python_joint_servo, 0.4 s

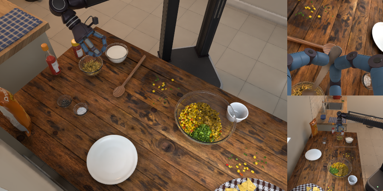R joints 69 218 218 47 -108 -10, 491 -687 193, 53 54 -65, 66 -75 -8, 6, tips 0 -19 133, 6 4 132, -6 4 132. Torso joints 754. Camera 1195 -646 916, -54 11 -83, 19 98 1
arm.servo_j([1.209, 0.218, 0.218, 0.812, -1.891, -0.180])
arm.gripper.move(0.006)
arm.move_thumb(0.000, -0.019, 0.133)
arm.move_index(0.006, 0.004, 0.132)
arm.move_middle(-0.006, 0.004, 0.132)
torso.move(0.754)

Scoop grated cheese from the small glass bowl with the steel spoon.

arm.servo_j([1.207, 0.217, 0.217, 0.802, -1.886, -0.183])
arm.gripper.move(0.000)
arm.move_thumb(0.000, -0.015, 0.131)
arm.move_index(0.003, 0.002, 0.129)
arm.move_middle(-0.002, 0.001, 0.130)
torso.move(0.711)
